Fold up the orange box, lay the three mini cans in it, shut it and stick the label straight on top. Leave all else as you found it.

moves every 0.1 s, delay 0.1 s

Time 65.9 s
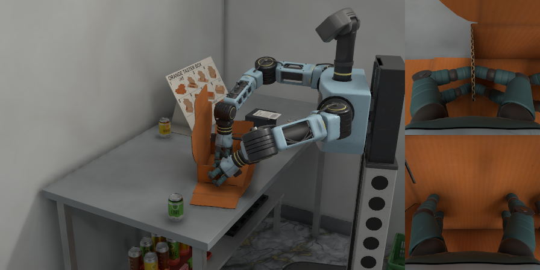C522 R520724718498600500481500402112t518434631i519566631m481566631r481434632e564645776 L505723681424563515520500598000t519506604i519494601m481493609r481508609e541655605

hold
hold
R500504500t500509501i500490502m500491501r500509501 L495512499e498498504
R500497500t500513500i500487500m500487500r500513500 L497513499e497496506
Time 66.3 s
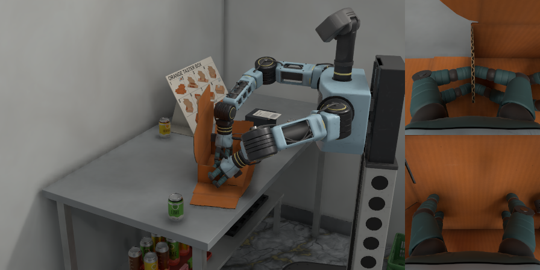C522 R520724718499600500481500402112t518434631i519566631m481566631r481434631e564645776 L505724681424563515520500598000t519506604i519494601m481493609r481508609e541654605

R500490500r500512500
R499483500t500511500i500488500m500488500r500511500
R499475499t500511500i500489500m500489500r500510500e502484502
R498469499t500511495i500489497m500488495r500511497
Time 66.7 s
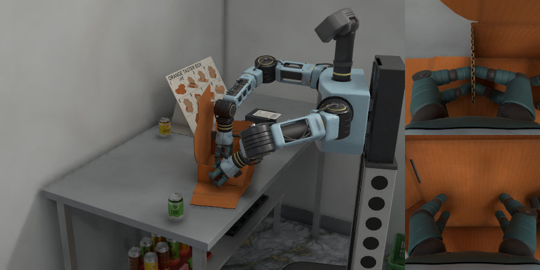C522 R520720718499600500481500402087t518449631i519553631m481552631r481448632e564644776 L505724681424563515520500598000t519506604i519494601m481494609r481508609e541653606

R501463506497500500500t500511489i500489492m500489490r500510492
R504459516495499500500t500516482i500486486m500483483r500513486
R507456525492500501500t500514485i500484483m500485484r500515483
R507456529491500501500t500511489i500487486m500488488r500513486
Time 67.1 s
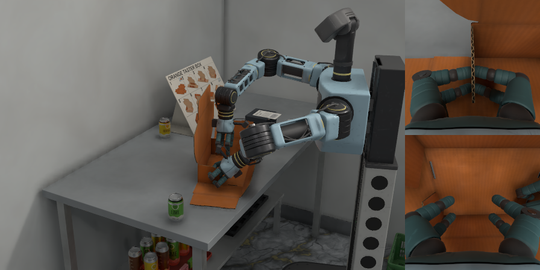C522 R521708721499600497481497402053t519467618i519537622m481535620r481463622e566638780 L505724681424564515520500598000t519506604i519494601m481494609r481508609e540652606

R507458532490500502500t500504496i500491490m500496495r500510490e531487538
R508460534490499502500t500502497i500497496m500498497r500504496
R508463538489499502500i500498497m500498497r500502497
R509466541487500502500t500504498i500494498m500494497r500505498
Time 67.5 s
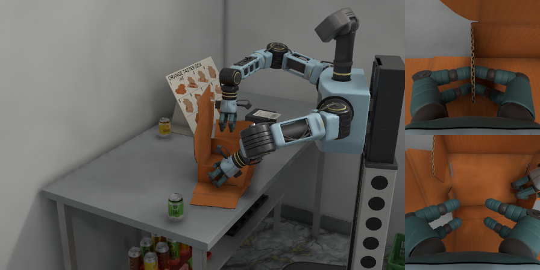C522 R524693731496599485482485403035t519474610i519526611m481527611r481474611e576634793 L505724681424564515520500598000t519506604i519494601m481494609r481508609e541652606

R509471544486500502500t500510494i500484491m500484491r500516491
R509476546484500502500t500500501i500501500m500500499r500500499
R509484547483500502500i500505501m500504501r500496501
R509493547482500502500t500495502
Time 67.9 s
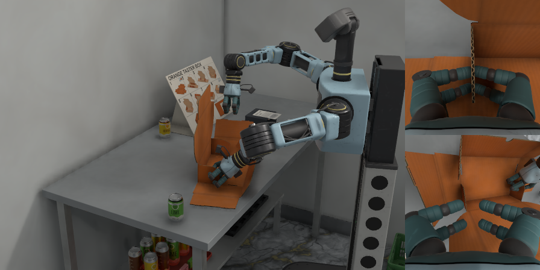C522 R528683746493595469483468407024t519479608i519519607m481519607r481481607e590635806 L505724681424564515520500598000t519506604i519494601m481494609r481508609e541652606

R509503546481500503500
R508512544480500504500t500499500m500502501
R508522541479500504500
R507530538479500504500
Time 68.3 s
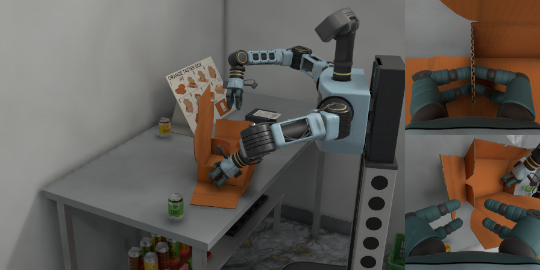C522 R531684760489585448485447416033t519475609i519525609m481525609r481476609e606642814 L505724681424564515520500598000t519506604i519494601m481494609r481508609e541652606

R506538533479500503500
R505543529480500503500e516512504
R503544524482500503500e508511501
R502543519485500503500
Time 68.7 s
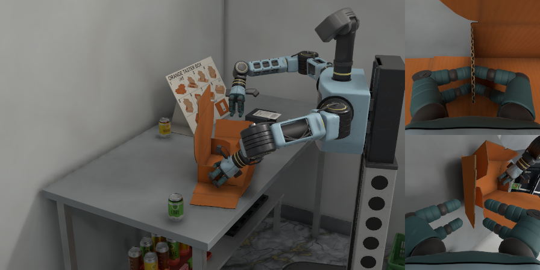C522 R533695771487569429487428432033t519475610i519525609m481525610r481475609e615648816 L505724681424564515520500598000t519506604i519494601m481494609r481508609e541652606

R500542508489500502500
R498539498
R497528494497501501500
hold
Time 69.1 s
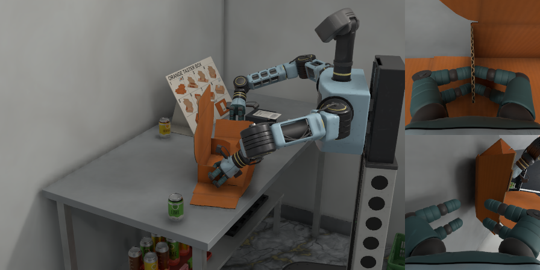C522 R534708774485559421489419442033t519475610i519525609m481525610r481475609e614652816 L505724681424564515520500598000t519506604i519494601m481494609r481508609e541653606

R498505498500500500500
hold
R498501499
hold
R497505491
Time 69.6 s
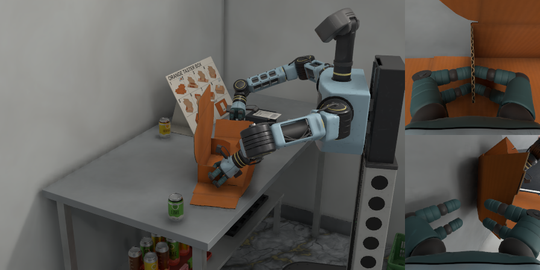C522 R534710773485559421490419442033t519475610i519525609m481525610r481475609e614653816 L505724681424564515520500598000t519506604i519494601m481494609r481508609e541653606

R497512477499500500500
R498509464
R501496456
R503480451501500499500
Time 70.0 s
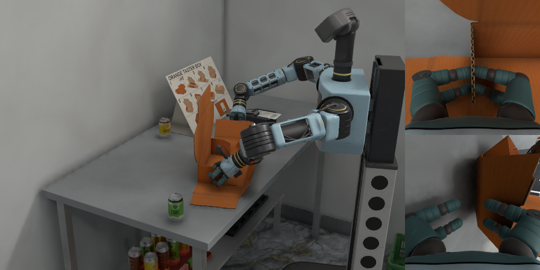C522 R534713766485558420490419443033t519475610i519525609m481525610r481475609e613654816 L505724681424564515520500598000t519506604i519494601m481494609r481508609e541653606

R504472446505500499500
R503474443509500498500e494487500
R502482442512500498500e483487497
R502495448511501498500
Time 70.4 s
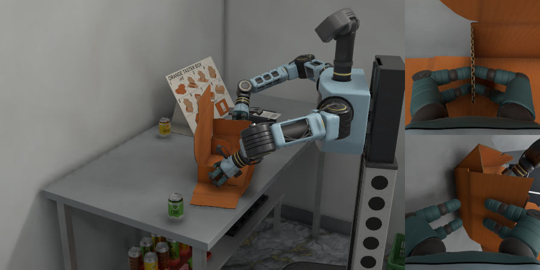C522 R536705748485564424489423437033t519475610i519525609m481525609r481475609e613652816 L505724681424564515520500598000t519506604i519494601m481494609r481508609e541653606

R504509457508501498500
R509521473499502500500
R517528491487504502500
R526529502482511504500i500501501
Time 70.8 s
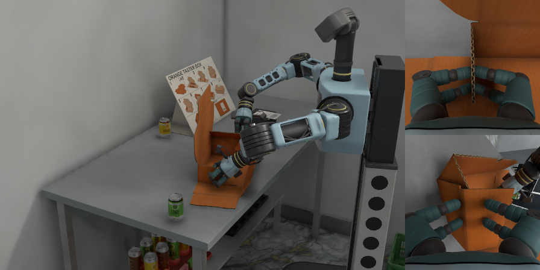C522 R538707735485568429487427433033t519475610i519525609m481525609r481475609e607650815 L505724681424564515520500598000t519506604i519494601m481494609r481508609e540652606

R537524502485519504500
R536519497492525503500
R525515492498528501500i500498499
R512513489499526499500
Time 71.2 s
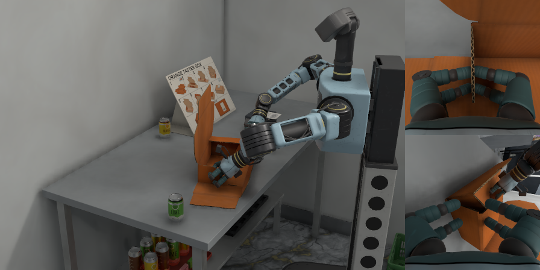C522 R548712736465555424479416449035t519475610i519526610m481529613r481475609e623653817 L505724681424564515520500598000t519506604i519494601m481494609r481508609e541652606

R504511489500522498500m500494495
R500510489499517498500m500493494
R497507492499514494500m500492493
R493504497496510488500m500492493
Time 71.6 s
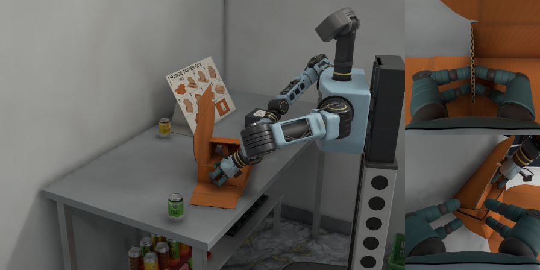C522 R550713734446553435467415458034t519475610i519525610m481529613r481475609e629652817 L505724682424564515520500598000t519506604i519494602m481494609r481508609e540652606

R488500501495507482500m500492492
R483498505494504479500m500493493
R478497506496503479500m500494494
R475498506500501482500
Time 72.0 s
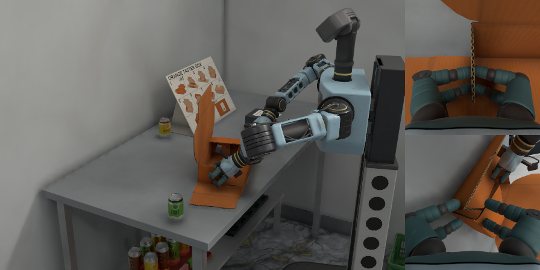C522 R547711733451559436450421466034t519475610i519525610m481523607r481475609e627652817 L505724681424564515520500598000t519506604i519494602m481494609r481508609e540653607

R476499504504500486500m500498499
R482500502m500500501
Rt500501499m500501503
Rm500502504
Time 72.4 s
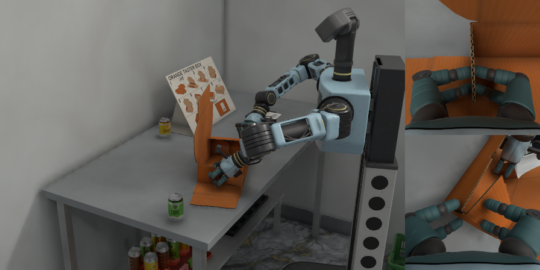C522 R542710735459567437439429464035t519474610i519525610m481520604r481475609e619652817 L505724682424564515519500598000t519506605i519494602m481494609r481508609e541653606

R495503499m500503505
Rm500505506
R495504498501500498500t500502499m500506507
R494505497506497497500t500502498m500507507 L498512498
R493508495512494495500m500507507 L498511498
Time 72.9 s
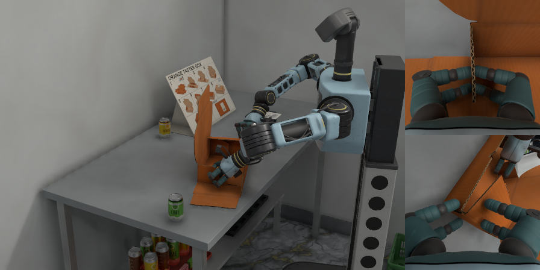C522 R542710735459567438439429464035t519474610i519525610m481521605r481475609e619652817 L505724682424564515519500598000t519506605i519494602m481494609r481508609e541653606

R492510494518492493500t500502498m500507507e466494495 L498510498
R493512494521492492500m500506507 L497509498
R495512495524492492500 L497508498
R497511496526493491500t500500501 L497506498
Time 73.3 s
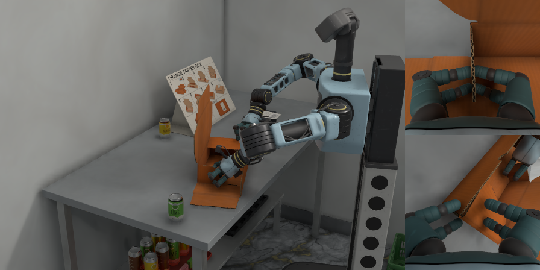C522 R541712734467578447439440449032t519476608i519525610m481527612r481475609e610650815 L505724682425564515519500598000t519506605i519494602m481494609r481508609e541653606

R498511497526495489500m500500501
R498511498526499486500m500498499 L498505499
R498512499525502484500t500499501m500497498r500500501 L498504499
R498513500525504482500t500499501m500496498 L498503499
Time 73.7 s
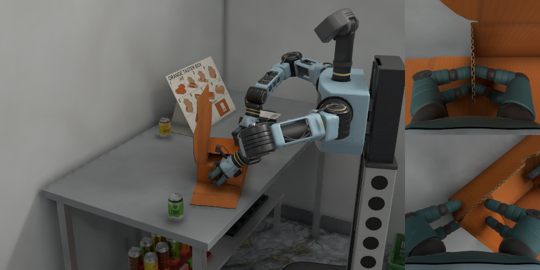C522 R541715733479593470437464431033t519476609i519525610m481529614r481475609e596647810 L504724681425564515519500598000t519506605i519494602m481494609r481508609e541652606

R498515500521507483500m500497498e456493469 L498503499
R499517500516511485500m500497498r500500501e465497472 L499503499
R499519500510513490500t500500501m500497498 L499502499
R500520500506512493500m500497498
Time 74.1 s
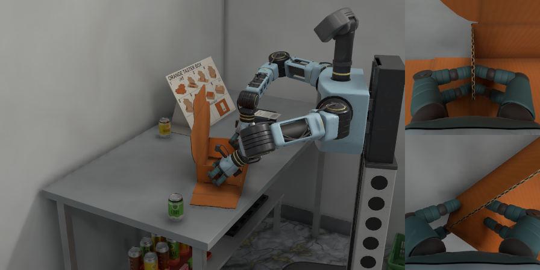C522 R541719734495600495428493431034t519475609i519525610m481526611r481474610e581645800 L504723681425564515519500598000t519507606i519494603m481494609r481508609e541651606

R501516500503509496500r500501500 L499502500
hold
L500503500t500494497i500508497m500508493r500492493
hold
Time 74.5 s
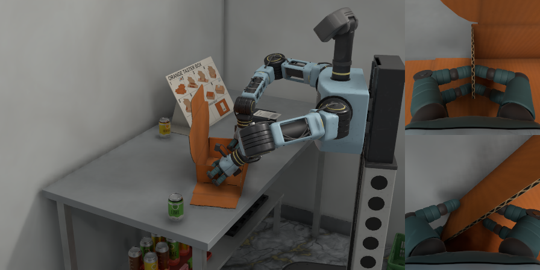C522 R541724734501600500421501439034t519475610i519525610m481525609r481474610e577646796 L504722681425565515519500598000t519507607i519494604m481494609r481508609e541651606

Rt500501499r500502499
R500504500
R501505501
R504507502
R506510503m500499501
R508512504r500502499
R509513505 Lm500508494r500492494
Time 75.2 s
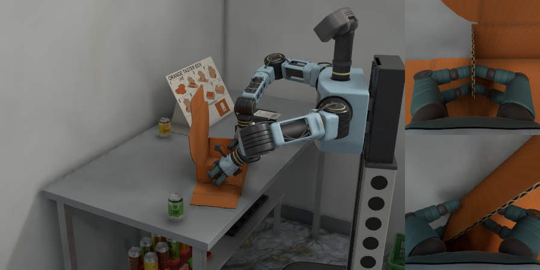C522 R541724734500600500421500438034t519475609i519525610m481525609r481475610e578647797 L504722681425565515519500598000t519507607i519494604m481494609r481508609e541651606

hold
hold
R504508504
R503508504m500497499 Lt500493496i500509496r500493495
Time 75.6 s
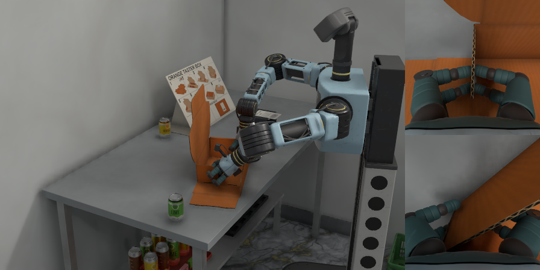C522 R543725734499600500422500438033t519475609i519525610m481526610r481475609e578647797 L504723681425565515520500598000t519507607i519494604m481493610r481507609e541651606

hold
R503508504
Rr500500501
Rm500496498
hold
Rr500500501
Rm500496498 Li500509495
R503507503500502498500
Rm500496498r500501501
R503510503
R503513503r500501501
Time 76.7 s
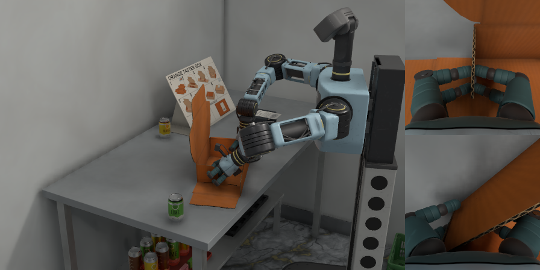C522 R543726734499600501422500438033t519475609i519525610m481526610r481475610e578647797 L504723681425565515520500598000t519507607i519494604m481493610r481507609e541651606

R503516503m500496498
R503519504
R503519504
Lt500492495i500509494m500508494r500494496
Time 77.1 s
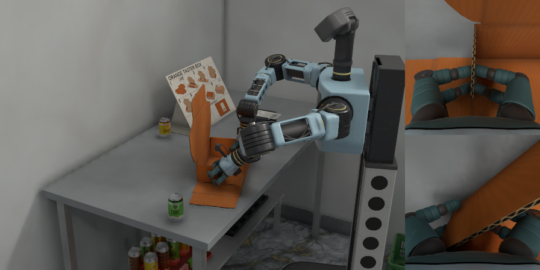C522 R543727734498600501422499438033t519475609i519525610m481524608r481474610e578648797 L504722681425565515520500598000t519507607i519494604m481493610r481507609e541651606

Rt500499500m500497500
Rr500502500
hold
Rm500498501r500503499
R499501501500500500500
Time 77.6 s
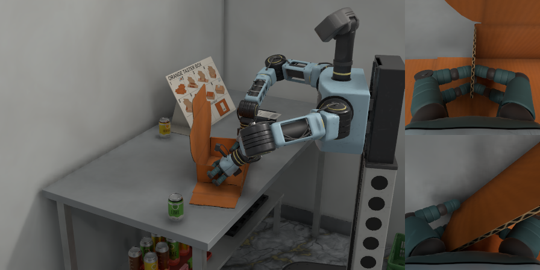C522 R543727734498600500422499437034t519475609i519525610m481524608r481474610e578648797 L504723681425565515520500598000t519507607i519494604m481493610r481507610e541651606

hold
Rm500498501
hold
Rm500498501
R500500499500500500500r500504499
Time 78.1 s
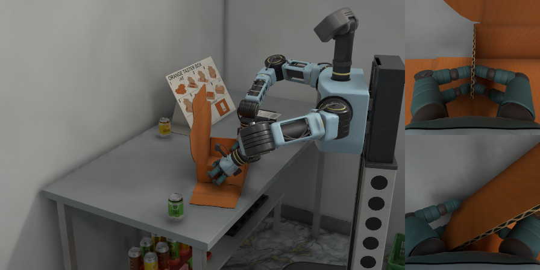C522 R543727734497600500423498437034t519475609i519525610m481524609r481474610e579648798 L504723681426565515520500598000t519507607i519494604m481493610r481507610e541651606

Li500509493
Rr500504498
hold
R500500499500500500500m500499500
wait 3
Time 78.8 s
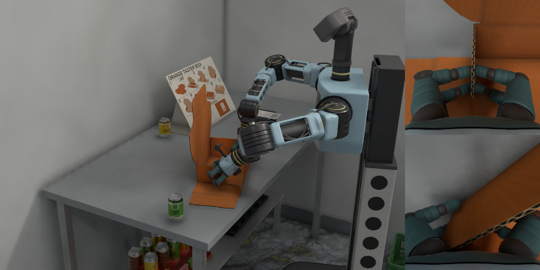C522 R543727733497600499423497436034t519475609i519525610m481524610r481474610e579648798 L504723681426565515520500598000t519507606i519494604m481493610r481507610e541651606

Rr500505497
R501505501501501499500t500499502i500501501m500501501r500504499
R501513503501503496500
R502516504502504495500t500499502m500501501r500503499
R502516504t500499501m500501501
hold
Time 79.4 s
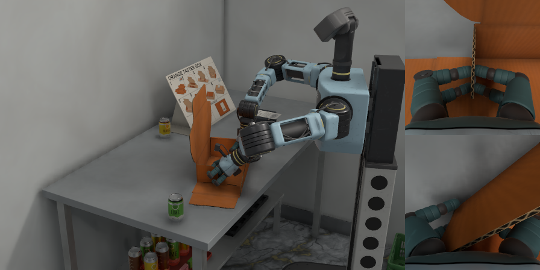C522 R543728734499600500422499438036t519474611i519526611m481526610r481475610e578649797 L504723681425565515520500598000t519507607i519494604m481493610r481507610e541651606

hold
Rt500500499r500501500
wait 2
Rr500501500
Rr500500501
Li500510492m500508494r500495497
Ri500497498r500500499
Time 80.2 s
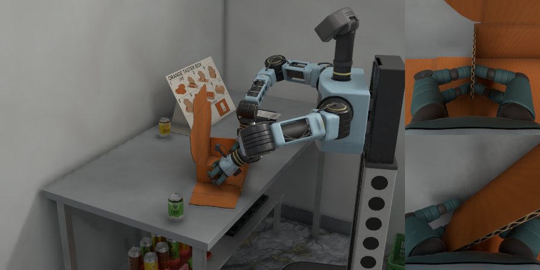C522 R543728734499600501422500438036t519473611i519526611m481526610r481475610e578649797 L504723681425565515520500598000t519507607i519494604m481493610r481508610e541651606

R501511503r500499500
R501507503
R501503503i500495499
R501500503i500495500
R501500503i500495500
Ri500495500
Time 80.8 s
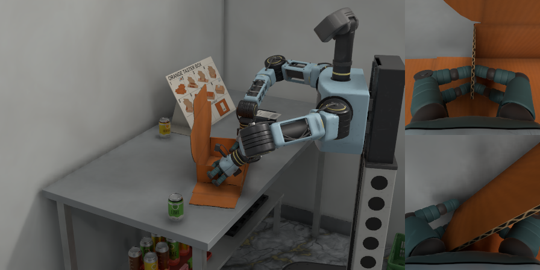C522 R543727734500600501422500438031t519473611i519521609m481527611r481474610e578649797 L504723681426565515520500598000t519507606i519494604m481493610r481508610e541651606

R501501502500502499500i500495500
Ri500495500
Ri500495500
Ri500495500
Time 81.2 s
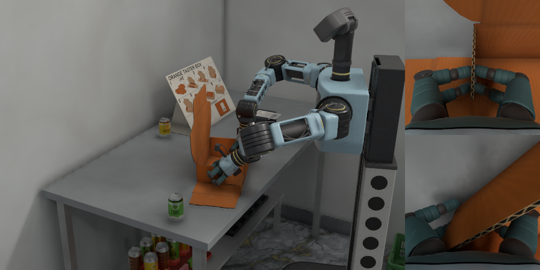C522 R543727734500600500421500439025t519473611i519515609m481527612r481474610e579649798 L504723681426565515520500598000t519507606i519494604m481493610r481508610e541651606

R501502501i500495500
Ri500495500
Ri500495500
Ri500495500
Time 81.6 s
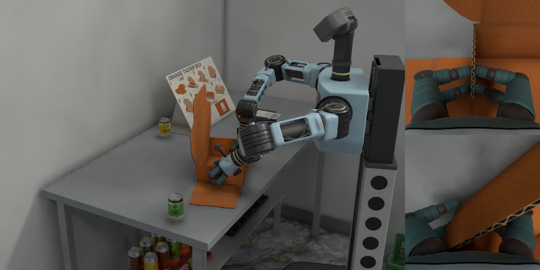C522 R543727734500600500421500439020t519473611i519509609m481527612r481474610e579649798 L504723681426565515520500598000t519507606i519494604m481493610r481508610e541651606

R503501501t500504499i500497498m500494498r500506498
R506500503t500511494i500489490m500483491r500516491
R507501503t500517489i500483482m500474482r500524483
R505505503t500514489i500482480m500471478r500523481
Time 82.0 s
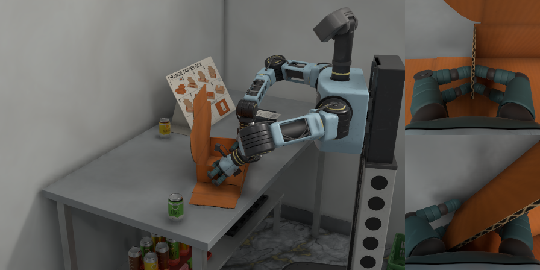C522 R544727734500600500421500439011t519478609i519505608m481527611r481478609e579649798 L504723681426565515520500598000t519507606i519494604m481493610r481508610e541651606

R504509502t500510494i500483481m500475481r500521483
R503511501m500483488
R503513501500500499500m500488493
Rt500510493i500484483m500487490
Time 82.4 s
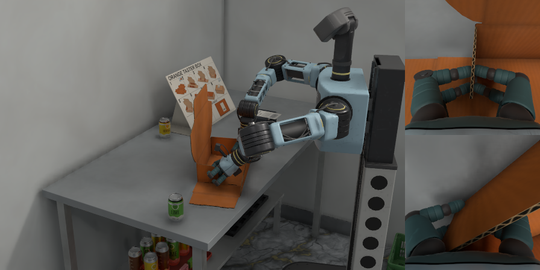C522 R544727735500600501420500440005t519482607i519504606m481514606r481481608e579649798 L504723681426565515520501598000t519507607i519494604m481493610r481507610e541651606

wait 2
R503514501t500505497i500491493m500493496r500511493
R503515501t500499500i500500501m500500501r500500501
R503517501t500498500i500502500m500502500r500498500
R502518501
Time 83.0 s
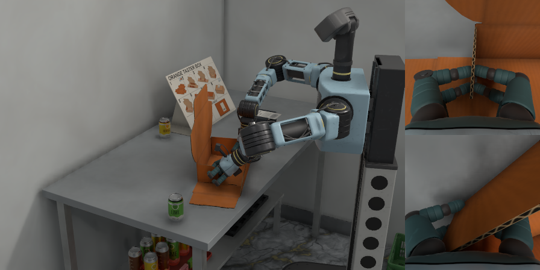C522 R544728735500600501420501440007t519481607i519504606m481515606r481480608e579649798 L504723681426565515520501598000t519507607i519494604m481493610r481507610e541651606

hold
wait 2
R502512501t500504498i500495498m500494498r500508496
R502507501t500511494i500487491m500486492r500517489
R502502501t500515489i500482483m500481484r500522481
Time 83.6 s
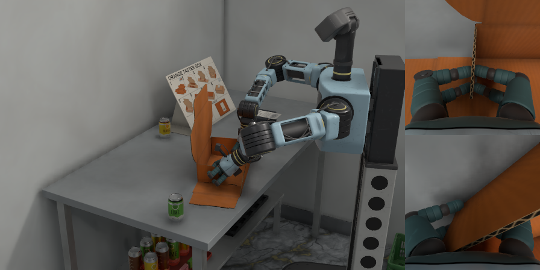C522 R544728735500600502420501440009t519480607i519506606m481516606r481480608e579649798 L504723681426565515520501598000t519507607i519494604m481493610r481507610e541651606

R502499501m500481485r500521482
R502498501t500512490
Rm500484486r500520483
R502499500m500488490
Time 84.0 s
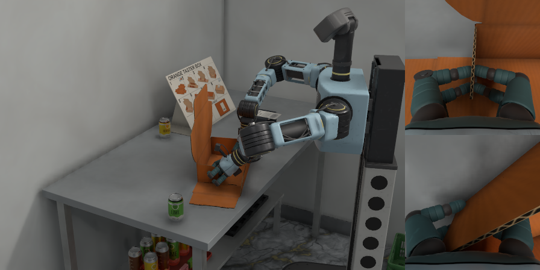C522 R544727735500600502420501440005t519484607i519505606m481510604r481483607e579649798 L504723681426565515520501598000t519507606i519494604m481493610r481507610e541651606

hold
hold
hold
hold
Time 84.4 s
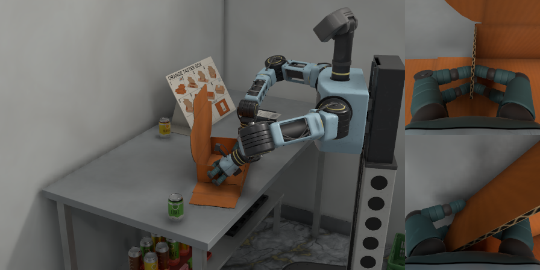C522 R544727735500600501420501441005t519484607i519505606m481510605r481483607e579649798 L504723681426565515520501598000t519507606i519494604m481493610r481507610e541651606

R502501500
R502504500e500500500
R502507500e499500499
R502510500
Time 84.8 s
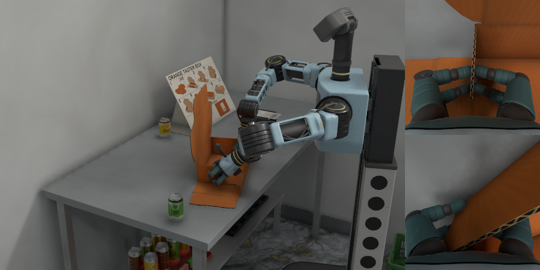C522 R544727735500600501420501441005t519484607i519505606m481510605r481483607e579649798 L504723681426565515520501598000t519507606i519494604m481493610r481507610e541651606

R502512500
R502513500m500486487
hold
hold
